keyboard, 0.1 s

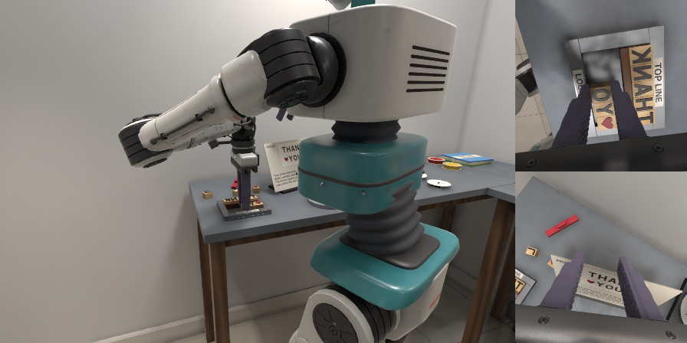R 101 105 1050, -35 88 33, 74 4 67, 46. L -44 344 792, 0 100 0, -31 0 95, 27. Base. Camera 1174, 0 29 96, 100 1 0

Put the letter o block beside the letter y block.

L> z15
